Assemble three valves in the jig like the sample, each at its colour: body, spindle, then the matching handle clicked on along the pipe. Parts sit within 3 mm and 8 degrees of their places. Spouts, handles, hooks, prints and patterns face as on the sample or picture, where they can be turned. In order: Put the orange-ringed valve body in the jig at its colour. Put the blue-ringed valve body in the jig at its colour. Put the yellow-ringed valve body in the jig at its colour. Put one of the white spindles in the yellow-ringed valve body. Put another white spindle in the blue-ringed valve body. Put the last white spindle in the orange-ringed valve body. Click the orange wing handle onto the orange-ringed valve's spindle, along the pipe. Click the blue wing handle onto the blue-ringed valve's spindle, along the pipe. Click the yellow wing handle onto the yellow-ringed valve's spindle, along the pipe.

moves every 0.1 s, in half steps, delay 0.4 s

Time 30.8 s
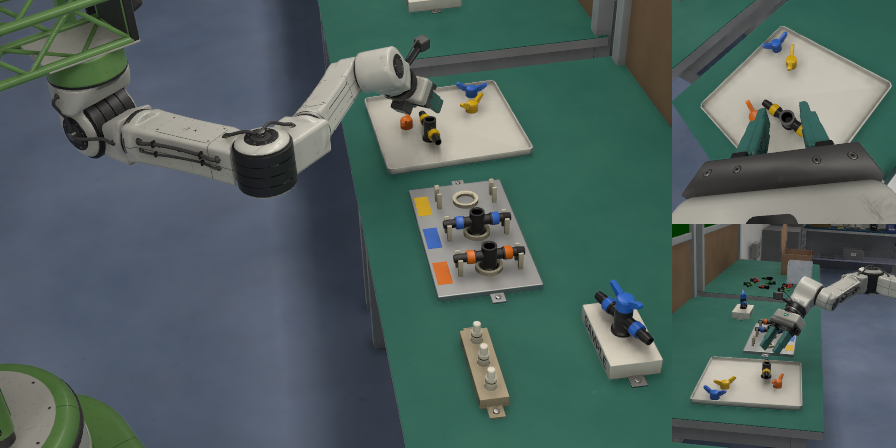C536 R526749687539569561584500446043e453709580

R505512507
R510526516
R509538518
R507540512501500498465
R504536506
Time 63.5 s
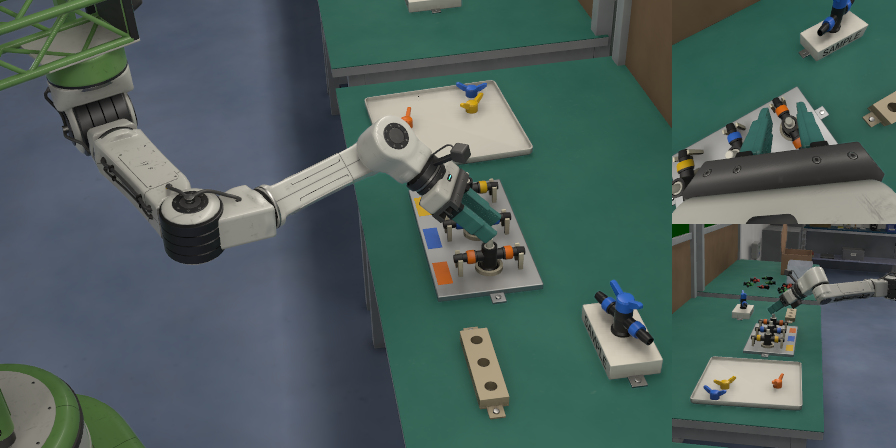C536 R545743583573565482476500403044e427715553

R476486608499464502500e510478507
R474490612501466503500
R473496614501466503500
R473494611500468500500
R474498608500466500500
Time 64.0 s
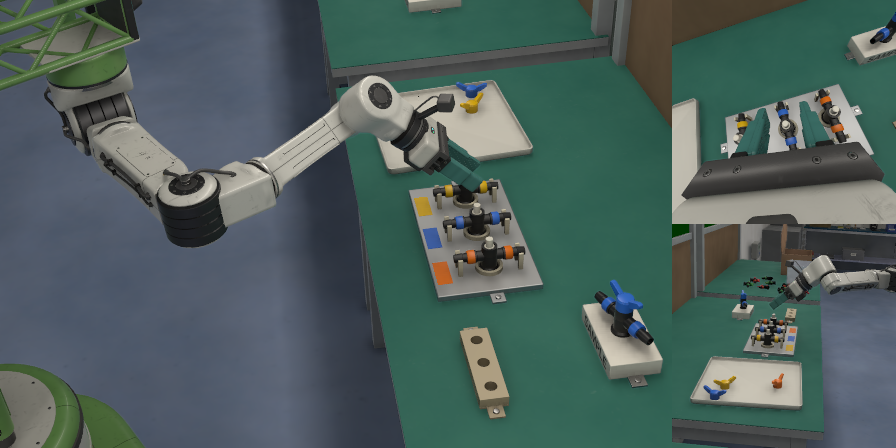C536 R539736606575566502504499400044e428709554

R474500608501464503500
R473500605501462503500
R471500606500464500500
R472502609500466500500
R471504610499466502500e539490539
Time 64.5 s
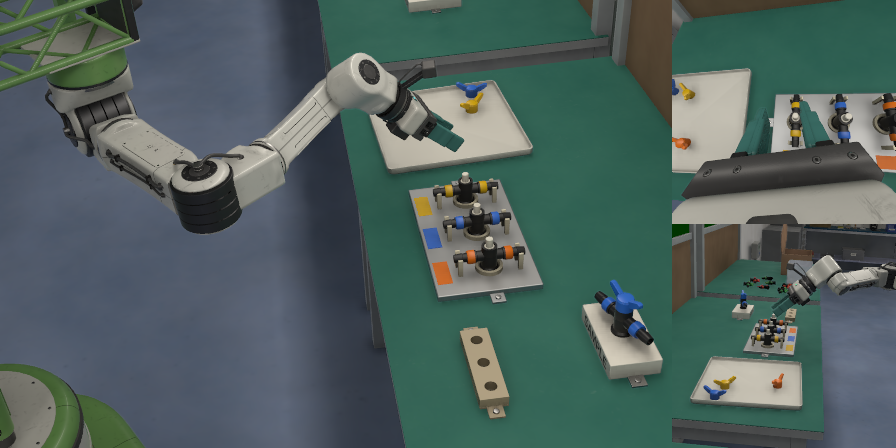C536 R533735636570567525534500406044e435708559

R471506610499466502500e541488544
R470510608500464500500e540496546
R472518602499464502500
R472520593499462502500
R473528587500462500500
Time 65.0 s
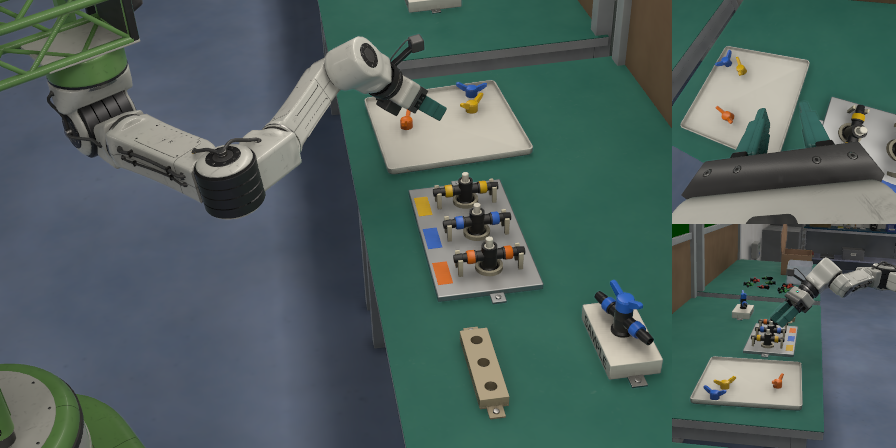C536 R525736664558568545562500421044e444706569

R475536579500464500500
R478552572499468502500
R482564560500476500500e524532538
R488562539500486500500
R494546517
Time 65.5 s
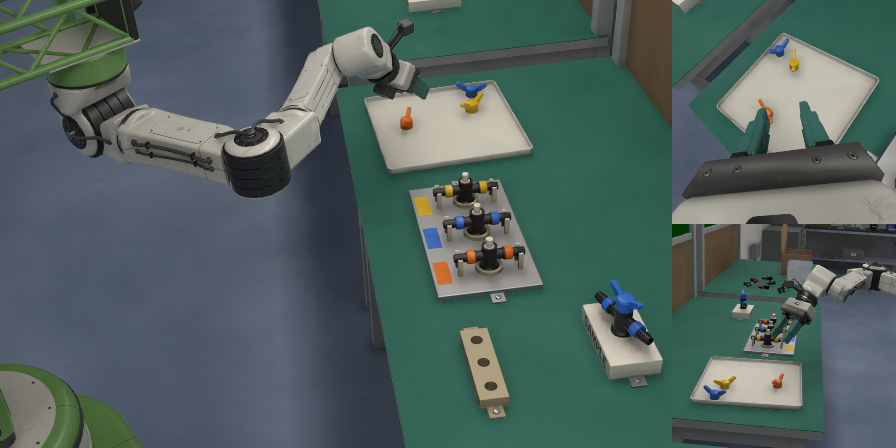C536 R518742690539569561584499446044e453709580

R498526504
hold
hold
hold
R503514508
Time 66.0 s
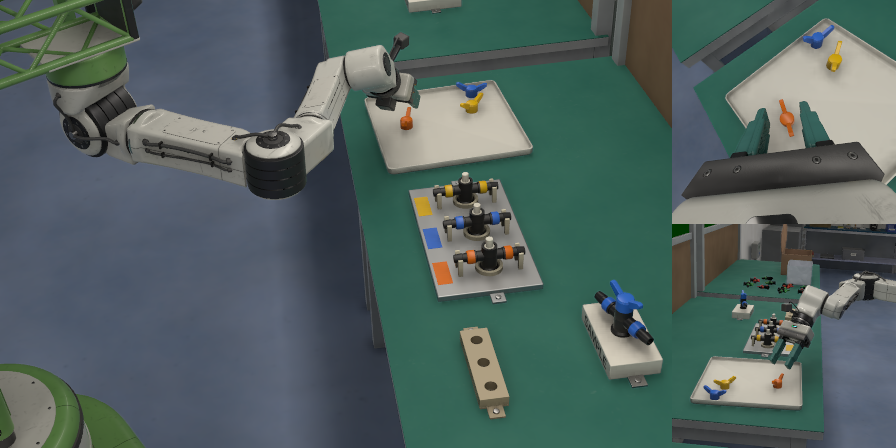C536 R515756701529569566592500460044e457716586

R506530514502502501500
R507540517
R505542512500500500464
R502538505
R502528501
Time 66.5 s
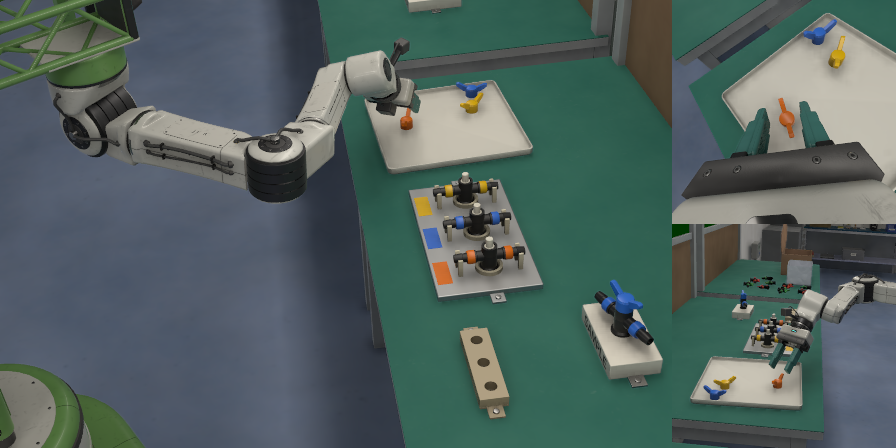C536 R515759703529569566591500459044e457718588

R500514500
hold
hold
R500498500500500500490
R500498500500500500490
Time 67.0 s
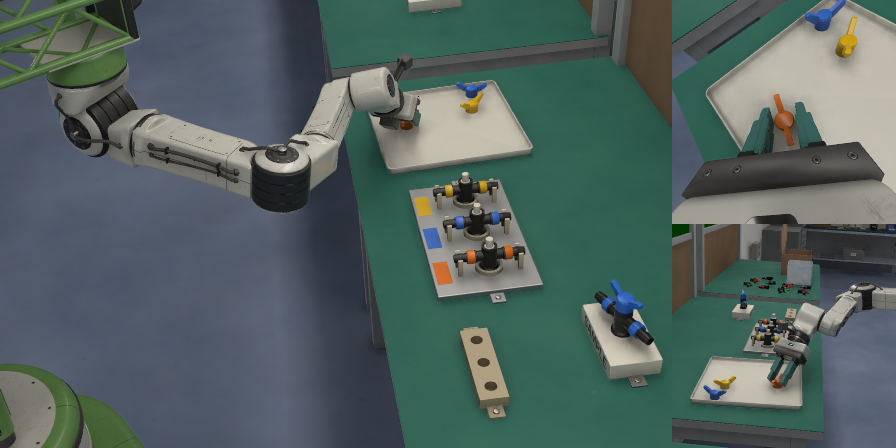C536 R516767704529569566591500459027e458724590

R500496500500500500490
R499482497
R501462494500502500500
R506440474500508500500
R513428451500516500500
R520434427500526500500e474462452
R523452416500532500500e473472451
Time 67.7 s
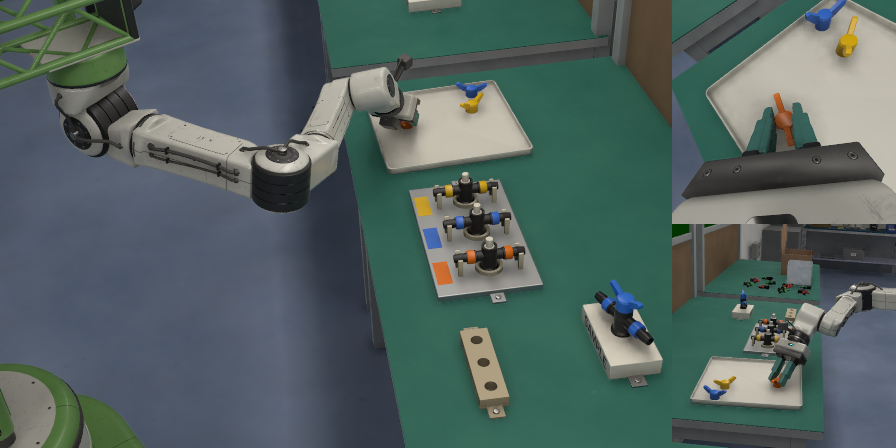C536 R516764703530569566591500459026e458722589

R525466408500536500500
R526476401500538500500
R527480393500538500500
R527488389500536500500
R529492385500534500500
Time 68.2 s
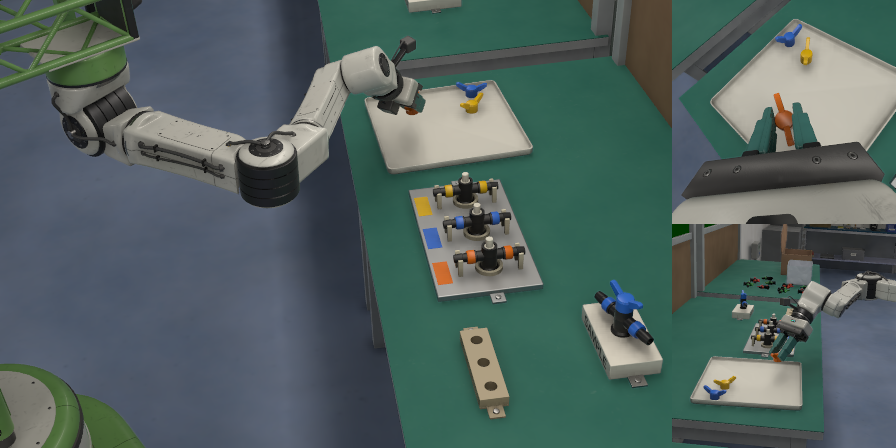C536 R521749685544569557579500438026e451714577

R528496387500532500500
R528498387500532500500
R526498388500536500500
R526500388498538499500
R526500388498538499500e474496476
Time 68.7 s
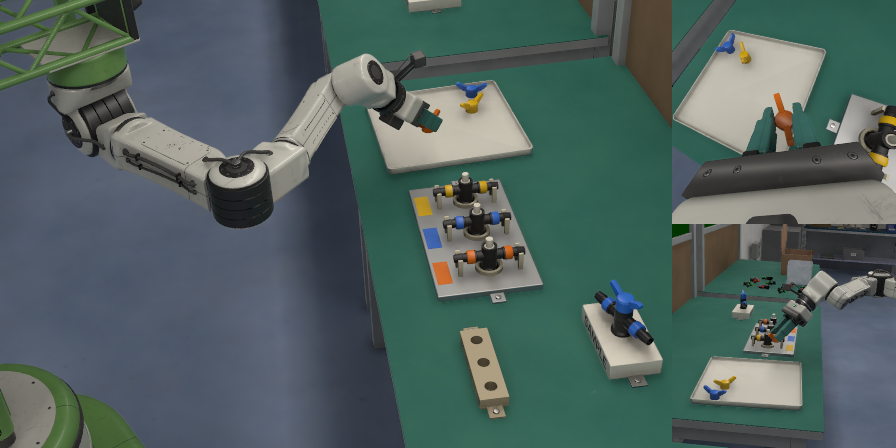C536 R528746656560569540555501417026e441715565

R526500388500532500500
R526498388500528500500
R527500386500526500500
R525500385500526500500
R523500384500526500500
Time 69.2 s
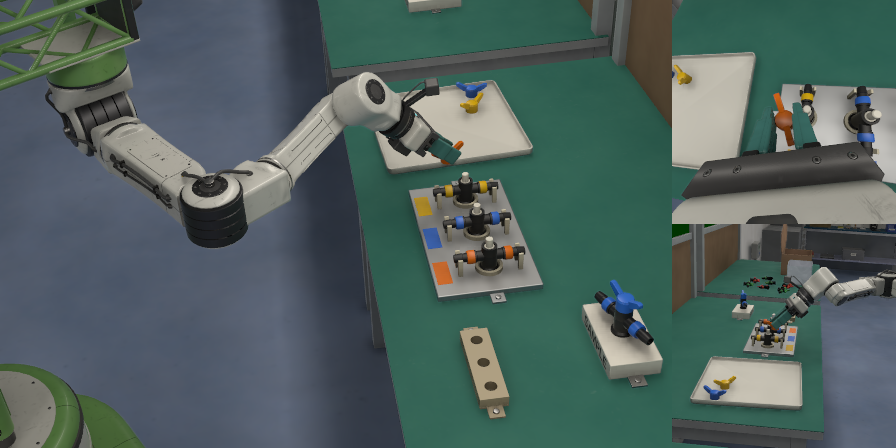C536 R535746626570569519526500403026e432715557

R524500387500526500500
R523502389498524499500
R520504399498518499500
R516506421
R510504447500504500500
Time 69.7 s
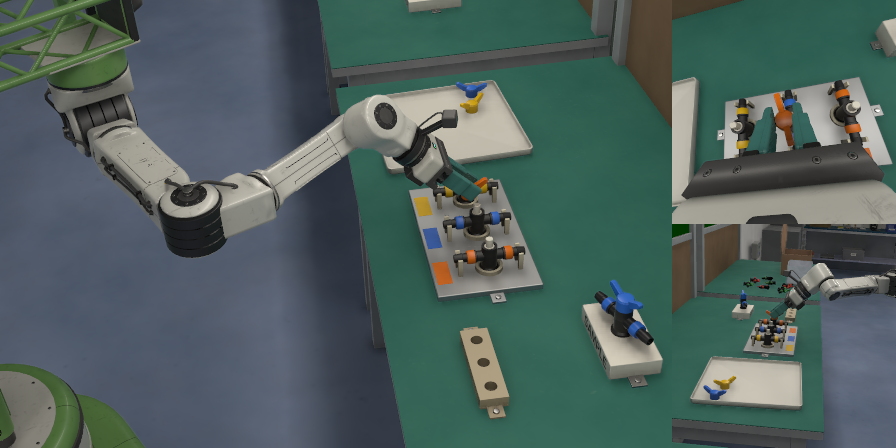C536 R541746599572569504505501400026e425716552

R506502474
hold
hold
hold
hold
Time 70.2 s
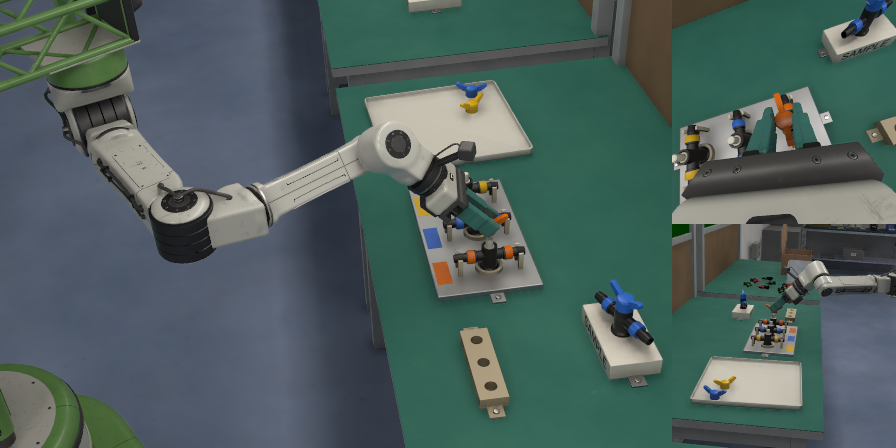C536 R546747578572569496494500400026e423717551

hold
R499500502
hold
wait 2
R502506501500498500500
R502514501
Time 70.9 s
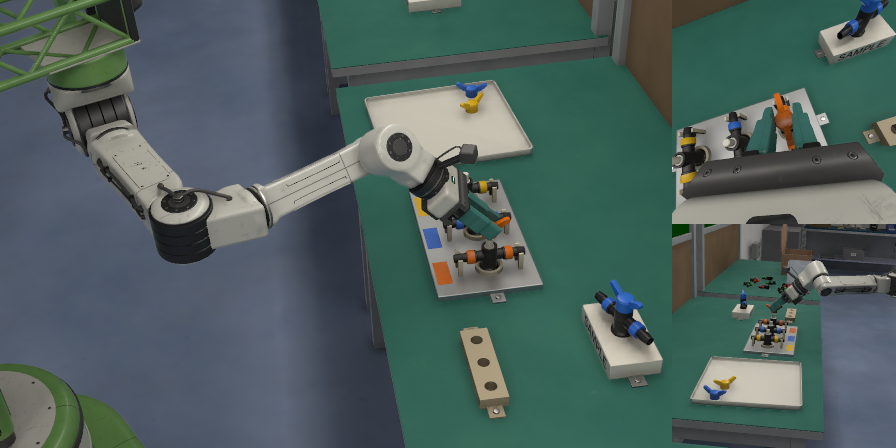C536 R546748578572569496494500400026e423717551

R500522500
R500522500
R500522500
R500520500
R498516499e498502499
R498520499
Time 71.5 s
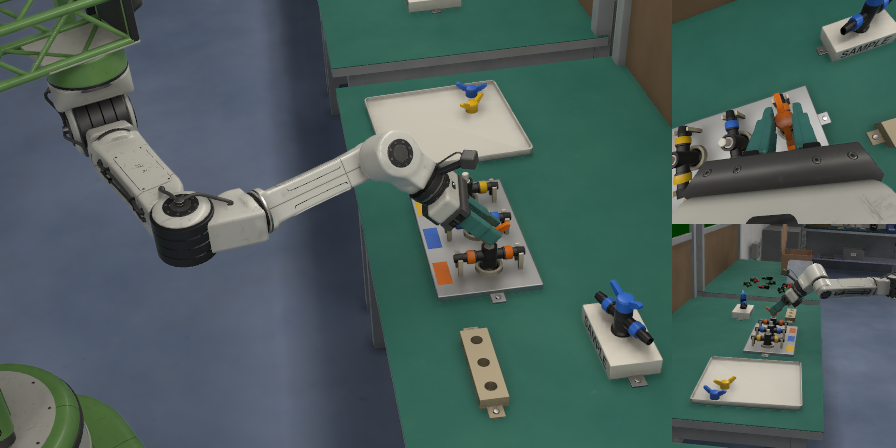C536 R546751578572569496495500400026e423719551

R500526500
R500530500
R500532500
hold
hold
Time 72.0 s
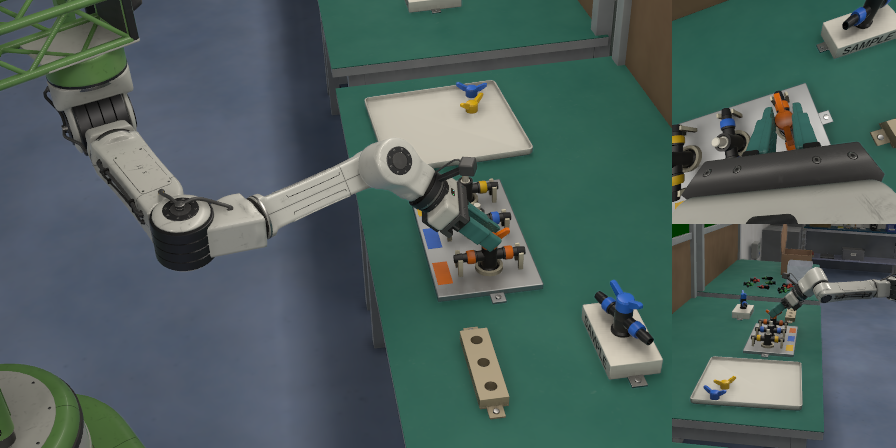C536 R546753578573568496495500400026e423720551

R500524500
R500516500502500505510
R500508500502500505508
R500502500500500504512
R500500500
hold
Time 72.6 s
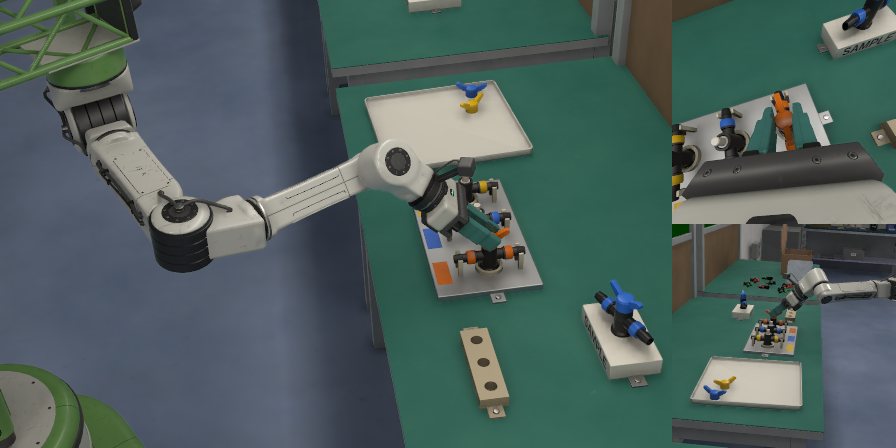C536 R546753578573568496495500400026e423721551

hold
R500496500
R499482502
R499464506500500500505
R501450530
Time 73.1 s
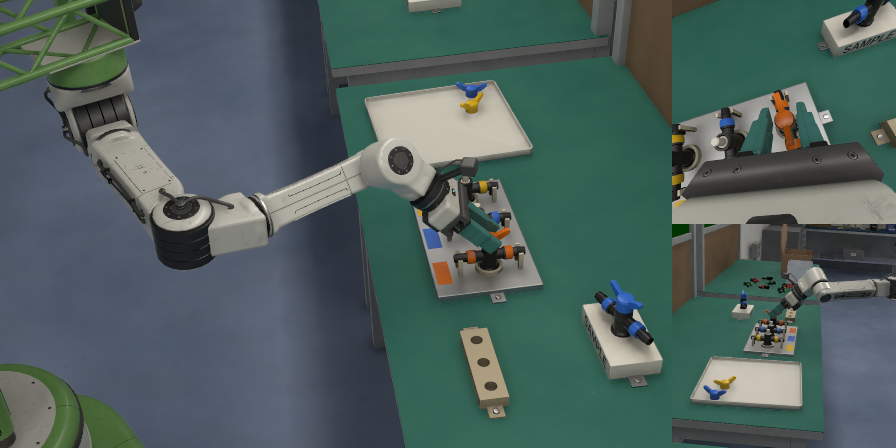C536 R546754578572569496495500400038e423720551

R501450556
R504468584500502500500
R505486600
R505498609501502498500
R503500608499502497500
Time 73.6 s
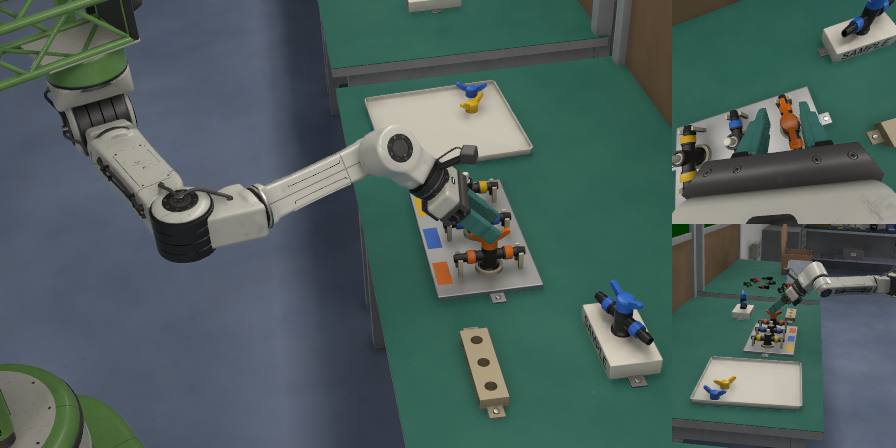C536 R546746582572569497495500400043e426714552

R504500611
R504498611500504500500
R505500609e555490556
R505500609501504498500
R503500608
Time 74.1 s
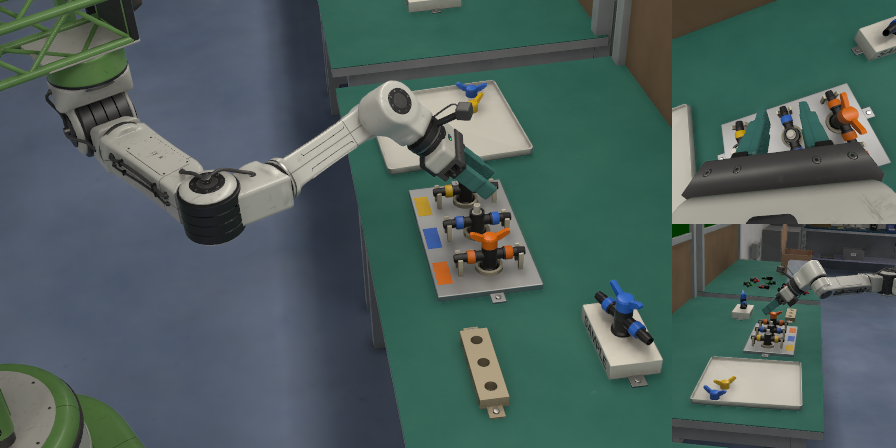C536 R547743611573568495493500400043e438714562

R502500610500502500500
R503498608498504499500
R505498609
R505500609501502498500
R503500608501502498500
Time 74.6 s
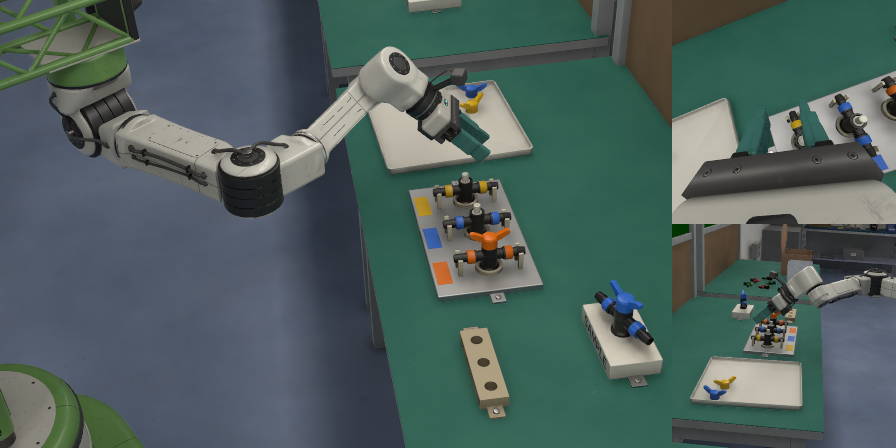C536 R548743638573568493490500400043e452713578

R502500610501504498500
R504498611
R505498609498502499500e527490600
R503498608498502499500e522490602
R503498608501504498500e515496605
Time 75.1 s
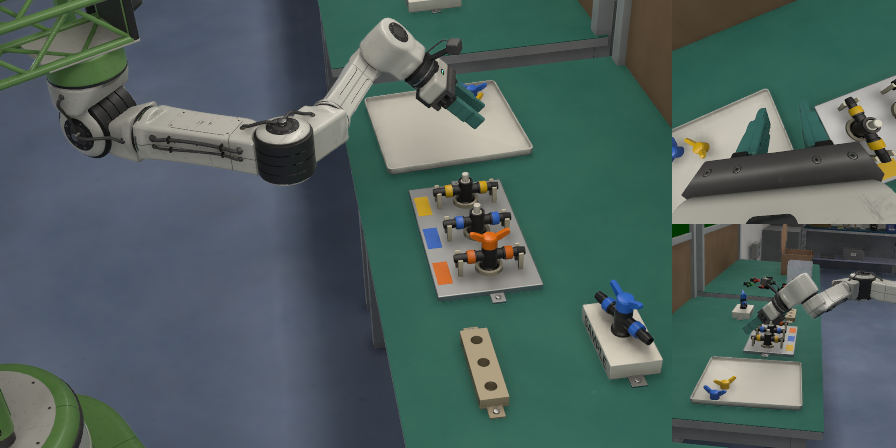C536 R549743669573567491487500401043e464713601

R503500608501504498500e507496608
R505500609
R504498611501502498500
R503498608501502498500
R502502606499502497500
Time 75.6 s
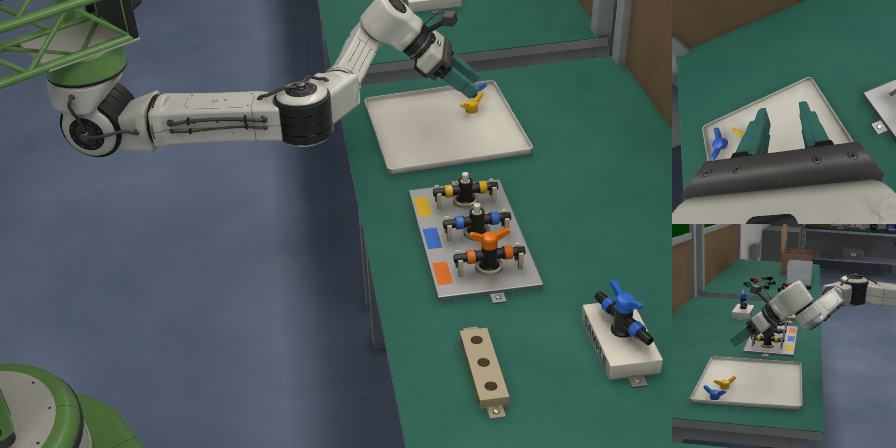C536 R550743695573567488484500401043e468711630

R502520592
R502540574
R502550541500500500500
R501544516
R501526503
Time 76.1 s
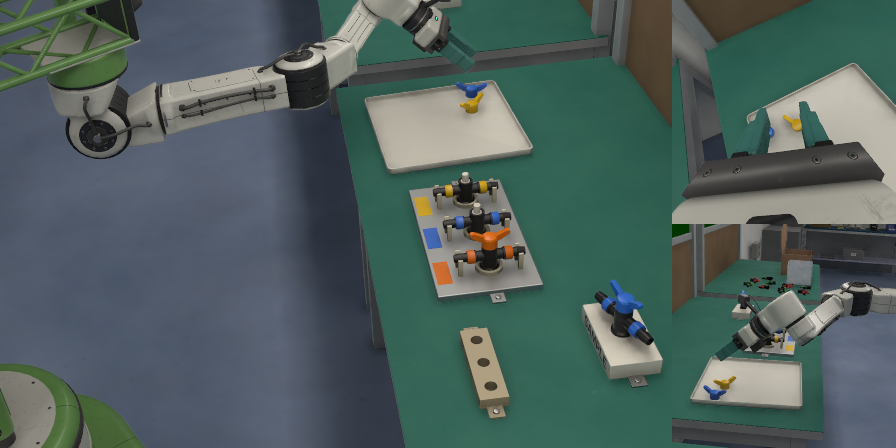C536 R551744726574566486482500402043e463712661

hold
hold
hold
hold
hold
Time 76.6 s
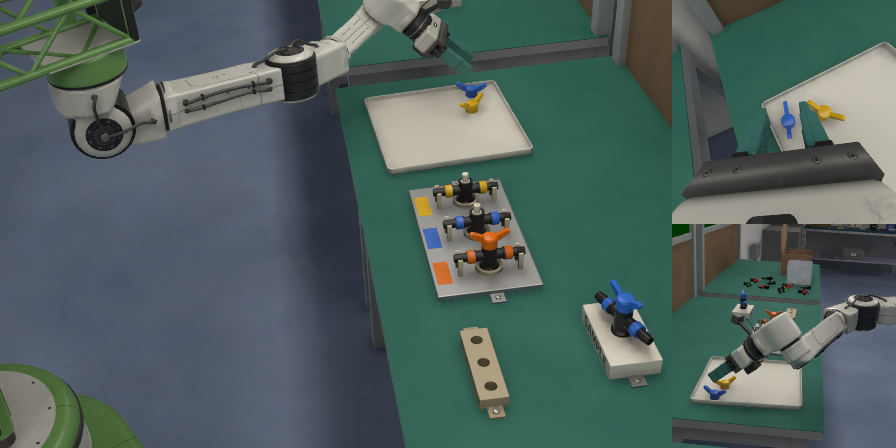C536 R552753732574566486482500402043e460717669

hold
R499500497
hold
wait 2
R510514498500502500500
R517528497
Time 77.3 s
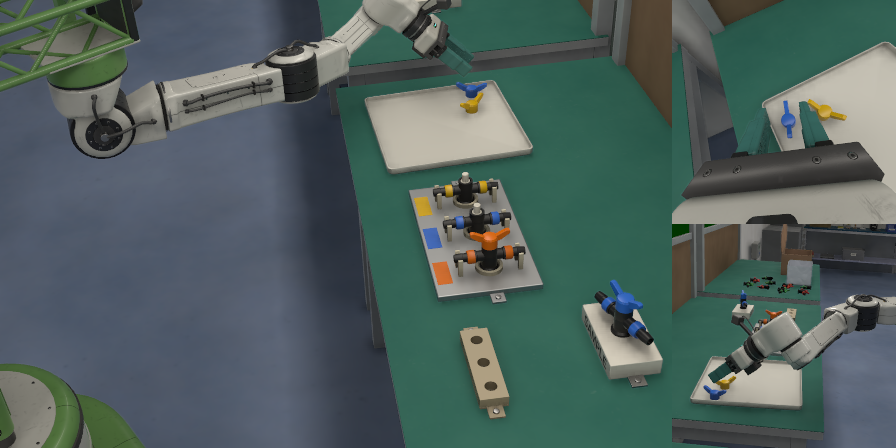C536 R552753732574566486482500402043e460717669

R517540497
R512540497501502498465
R505538498
R501528498
R501512498
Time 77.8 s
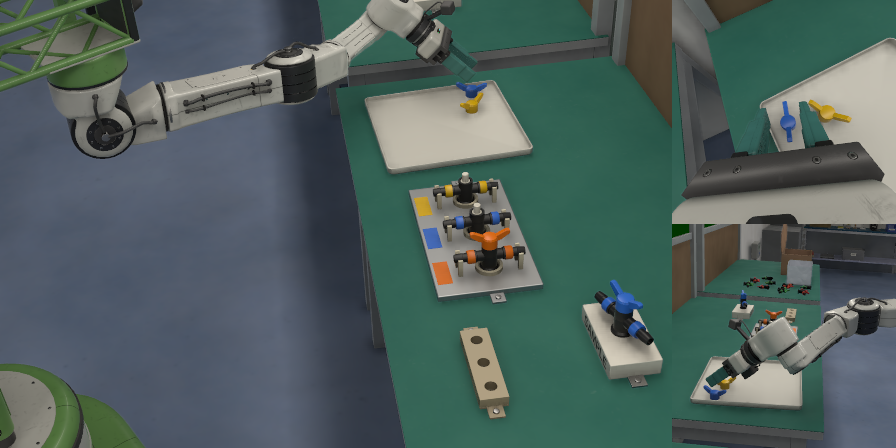C536 R555759731574566486481500402043e459720672

R500504500
hold
R500500500500500500473
hold
R500496500
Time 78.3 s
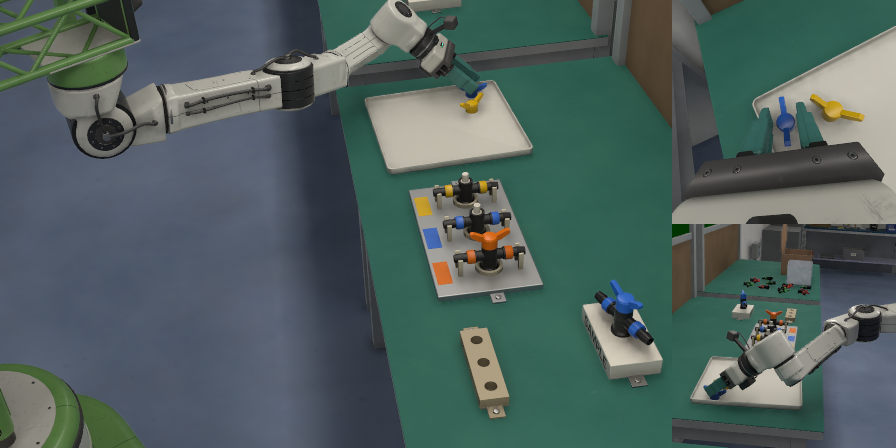C536 R555764731574565485480500402026e458724673

R498480499e504480491
R499460493e511468481
R498438472500498500500e527464449
R497428447499496502500e536462413
R494432421502494501500e544464381
R491448404502492501500
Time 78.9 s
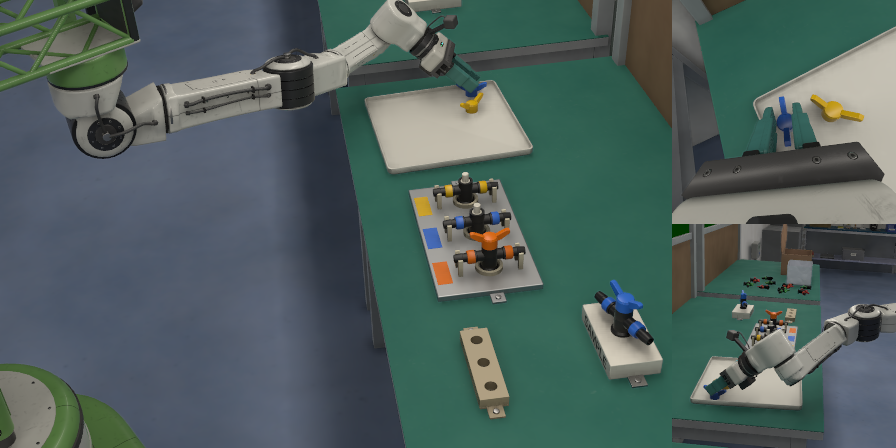C536 R555760730574565485481500402025e459720671

R490464393499490502500
R490472388499490502500
R491484387500492500500
R491490387500492500500e493492372
R491494387500492500500
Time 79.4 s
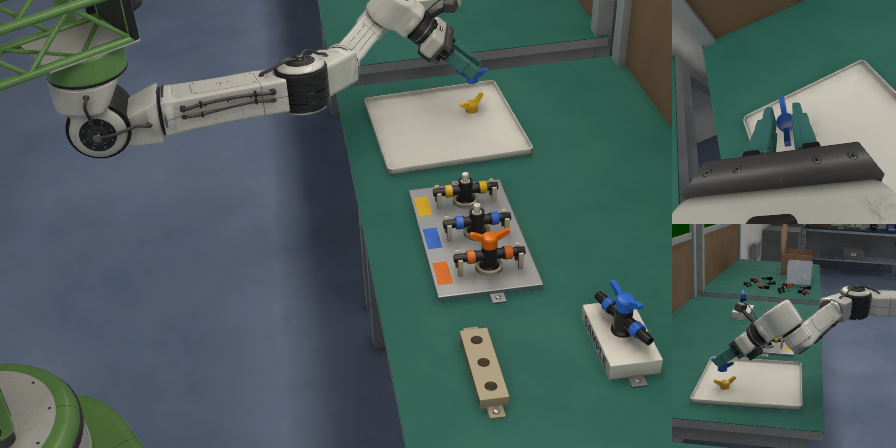C536 R553746710575566490487500401025e468713641

R490496384499492502500
R491498387499492502500
R490500388500492500500
R490500388500492500500
R491500387500492500500
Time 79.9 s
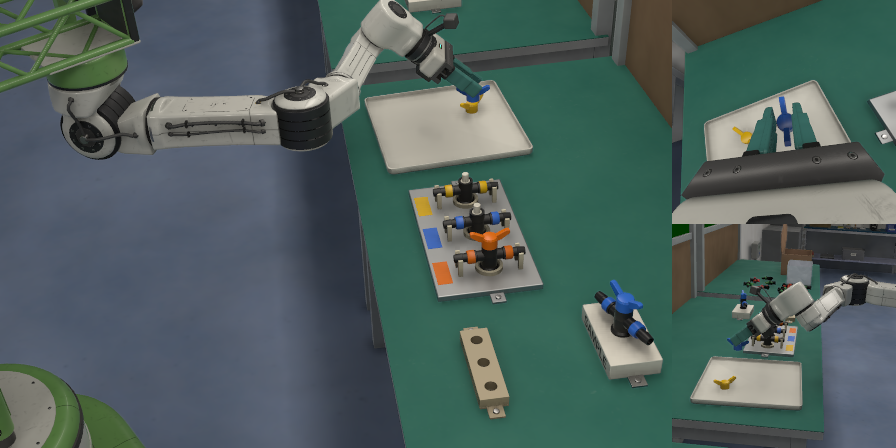C536 R551743680575566496495500400025e465712608

R491500387500492500500
R490500388500494500500
R490500388500494500500e442496418
R490500388500494500500
R489500386500494500500
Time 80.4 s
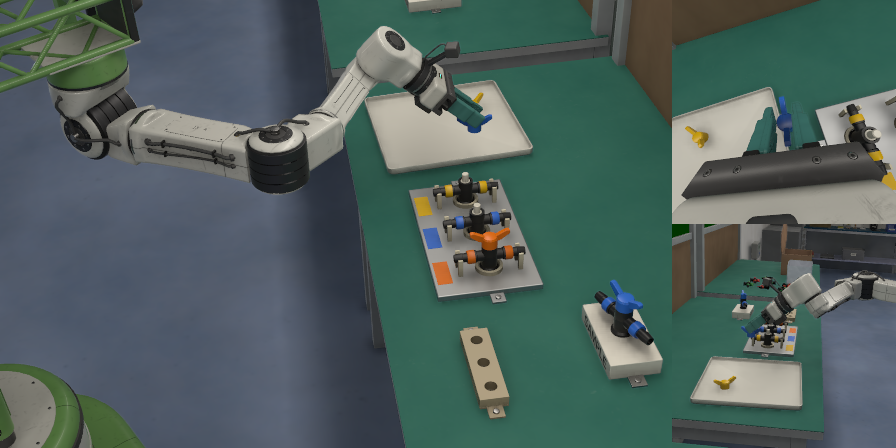C536 R548743654576566501501500400025e454714581

R488502387499494502500
R491502391
R491502400500496500500
R492506420
R495504446
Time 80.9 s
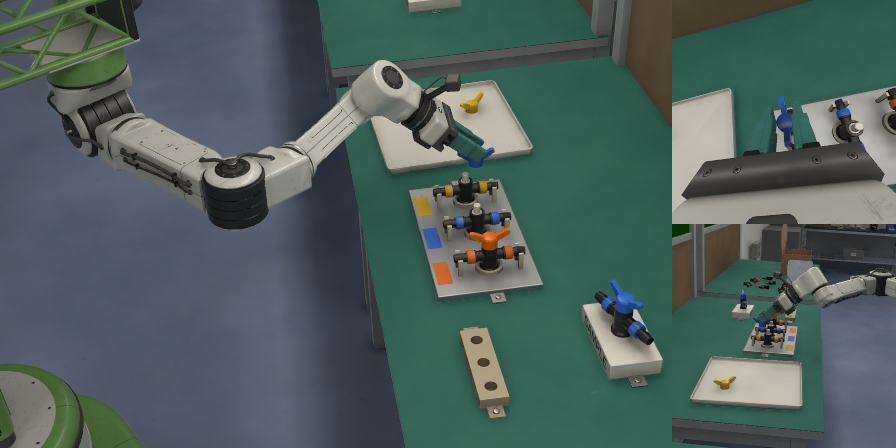C536 R546743624575565505507500400025e437714561

R498504472
hold
hold
hold
R499506502
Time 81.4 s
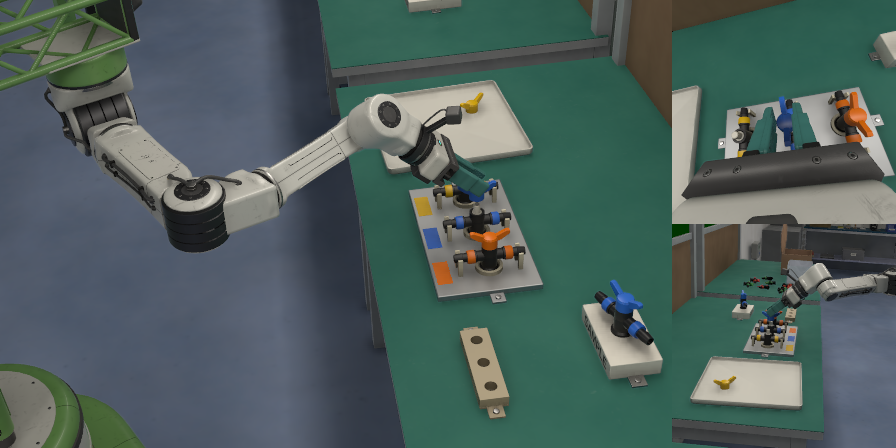C536 R544744603575566507510500400025e427714554

R501516503
R501522503
R500524500
R498524499502500501500
R500522500
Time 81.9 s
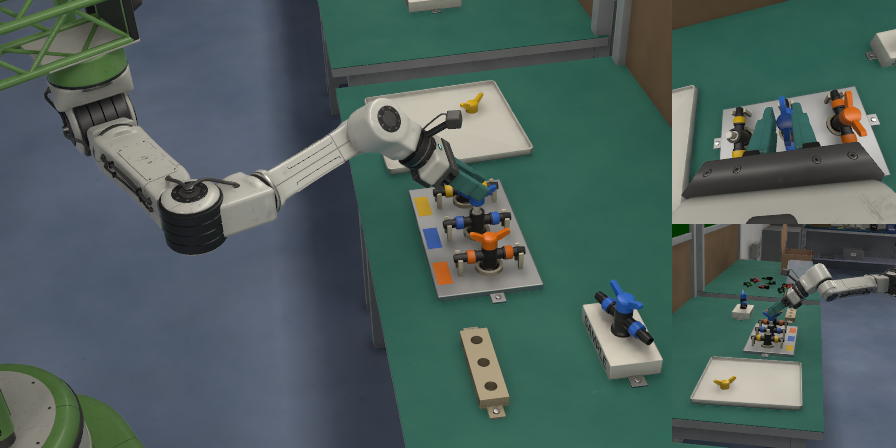C536 R544746603575566507509500400025e427715554

R500516500
R500522500
R500528500
R500532500
R500534500
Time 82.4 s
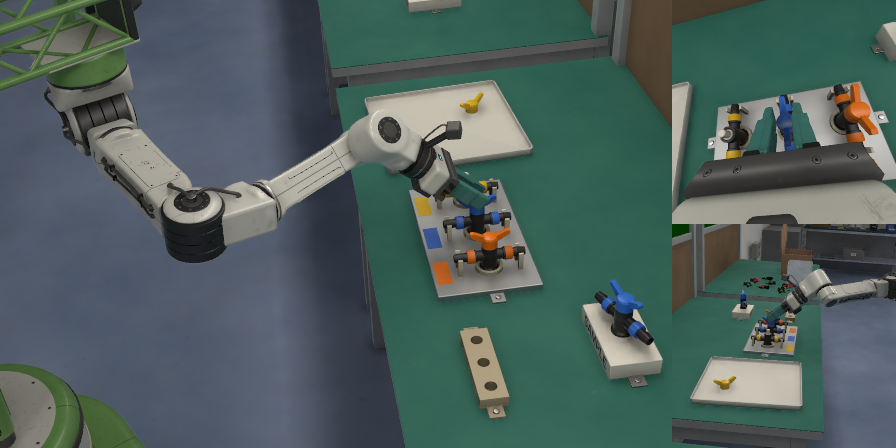C536 R544750603576565507509500400025e427719554

hold
hold
R500526500
R500518500501500507510
R500510500499500506509
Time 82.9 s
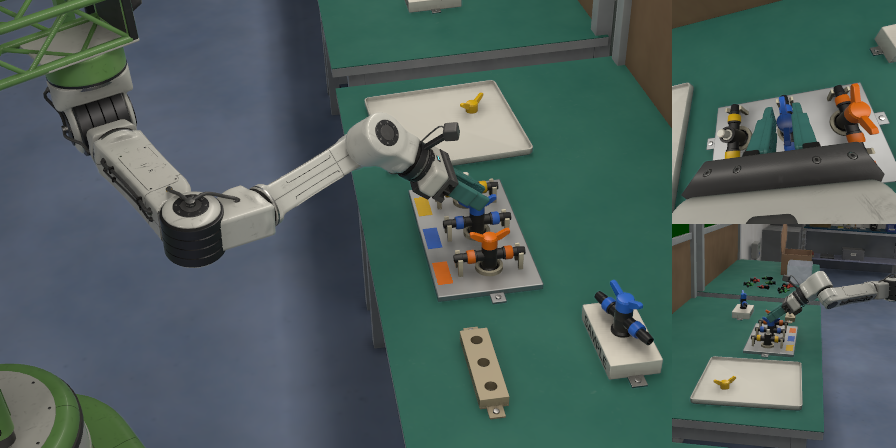C536 R544750603577563508510500400025e426721553

R500502500499500506513
hold
hold
R499498502
R499494502
R499480502
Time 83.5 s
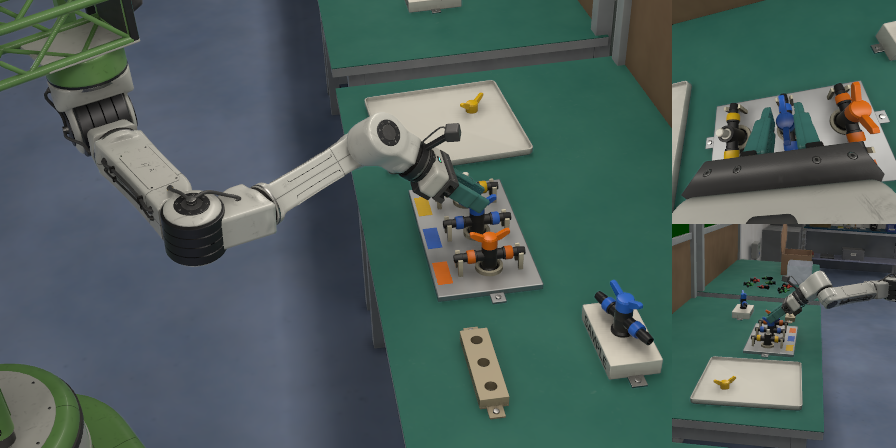C536 R544751603575565507509500400034e427719554

R501462507500500500505
R502442532500498500500
R504434560500494500500
R506440588500488500500
R506456603500482500500
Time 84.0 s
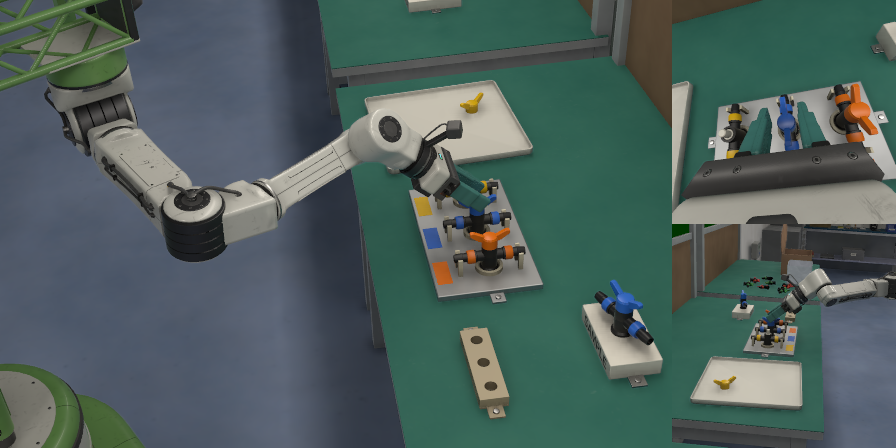C536 R544748603575566507510500400042e427716554

R507472613500480500500e545472540
R507480614500480500500
R508486617500482500500
R508492617500484500500
R508496617500484500500
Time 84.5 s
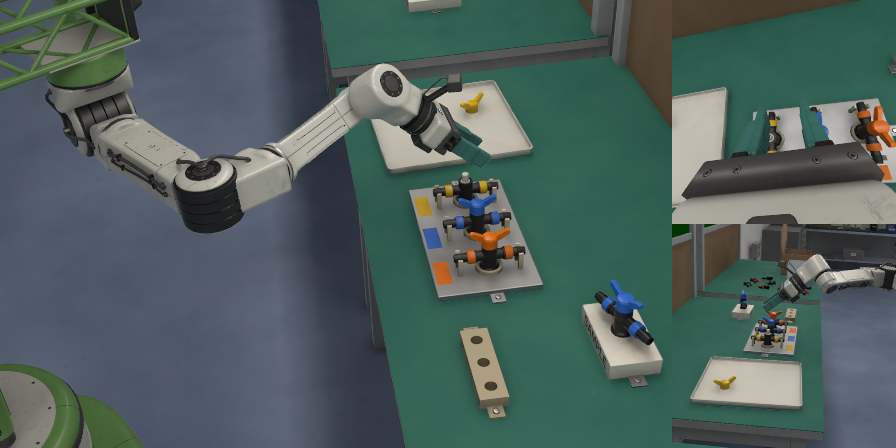C536 R545733626574566516521500402043e437707562

R506498616500484500500
R506500616500484500500
R506502616500482500500
R508504617501482498500
R507508614501482498500e537500571
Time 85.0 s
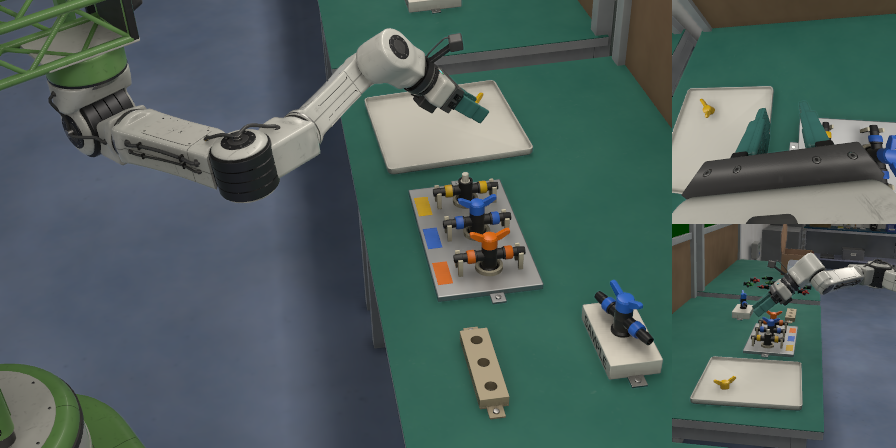C536 R547732654570566526535500406043e451705577

R507516614500480500500
R506524612500480500500
R505540609500478500500
R504552602500476500500
R503568581501480498500
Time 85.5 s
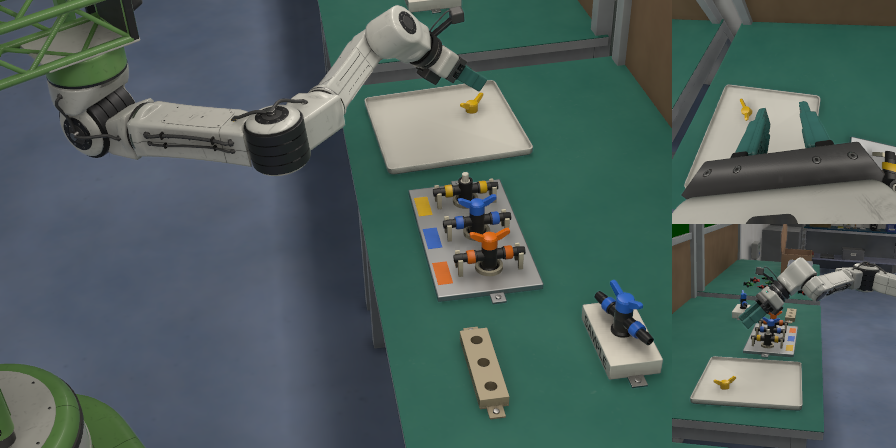C536 R549733685565566537549500413043e461705596

R502578561501486498500
R499570533500492500500
R500552513
R500526500
hold
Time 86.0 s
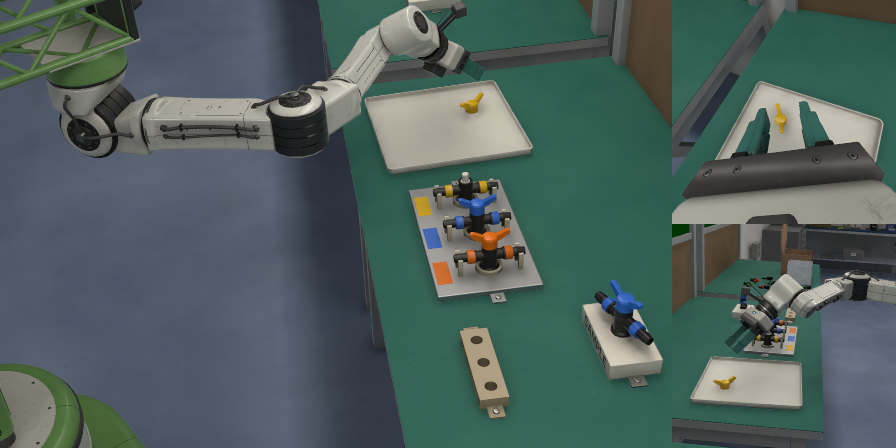C536 R550747710557566549565500424043e467714613

hold
hold
R508514506
R514528511501502498500
R514540513
